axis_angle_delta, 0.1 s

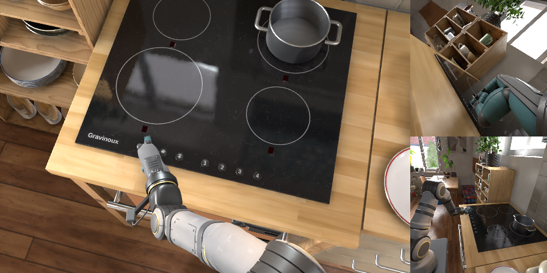R 377 446 15, 47 29 -83, 71 43 56, 0, tips 18 37 67, 14 41 105, 5 37 63. Camera 113 240 897, 35 9 -93, 24 -97 0

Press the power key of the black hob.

position: -0.6 -0.5 3.5; rotation: -0.63 0.77 -0.04 0.1; thumb: 0.0 0.0 0.0; index: 0.0 -0.1 0.0; middle: 0.0 0.0 0.0
